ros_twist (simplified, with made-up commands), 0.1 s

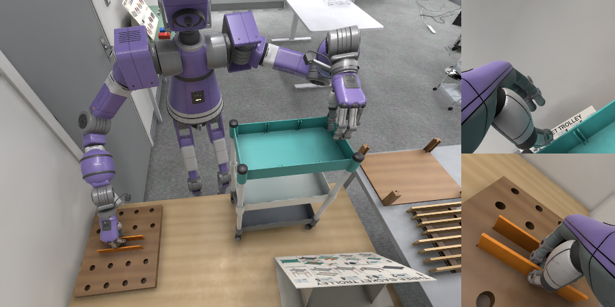R 400 -445 25, -1 0 -100, 98 -18 -1, 1, tips 15 38 124, 24 54 126, 6 54 125, -10 41 58. L 526 282 576, 32 -9 -94, -91 25 -33, 36, tips 15 -21 124, 23 -72 126, 6 -72 125, -10 -40 66. Base. Camera 843 -95 989, -61 18 -77, 29 96 0

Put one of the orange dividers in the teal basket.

right_twist: {linear: {x: 0.000, y: 0.000, z: 0.089}, angular: {x: 0.00, y: 0.00, z: 0.00}}
right_gripper: {position: 0.000}
right_thumb: {thumb_x: 0.000, thumb_y: 0.000, thumb_z: 0.000}
right_index: {index_x: 0.000, index_y: 0.000, index_z: 0.000}
right_middle: {middle_x: 0.000, middle_y: 0.000, middle_z: 0.000}
right_ring: {ring_x: 0.000, ring_y: 0.009, ring_z: -0.016}
left_twist: {linear: {x: 0.000, y: 0.000, z: 0.000}, angular: {x: 0.00, y: 0.00, z: 0.00}}
left_gripper: {position: 0.036}
left_thumb: {thumb_x: 0.000, thumb_y: 0.000, thumb_z: 0.000}
left_index: {index_x: 0.000, index_y: 0.000, index_z: 0.000}
left_middle: {middle_x: 0.000, middle_y: 0.000, middle_z: 0.000}
left_ring: {ring_x: 0.000, ring_y: 0.000, ring_z: 0.000}
cmd_vel: {linear: {x: 0.000, y: 0.000}, angular: {z: 0.00}}
